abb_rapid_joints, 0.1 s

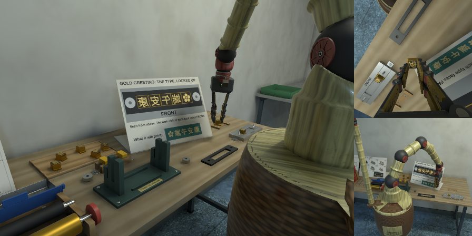R joints 52 29 31 82 1 38 9, 412 -478 914, 0 2 -100, 88 48 1, 23. Torso joints 292. Base. Camera 95 528 1229, 44 -85 -30, -88 -48 6
MoveAbsJ [51.9,28.9,31.2,81.9,1.3,38.4,8.6], vmax, fine, tool0;
g_MoveTo 23.0;
Set_torso [292.1];
Set_base [0.0,0.0,0.0];

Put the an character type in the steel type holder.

MoveAbsJ [57.4,32.7,29.5,77.4,0.4,40.5,16.3], vmax, fine, tool0;
g_MoveTo 13.5;
Set_base [0.1,-0.1,0.0];
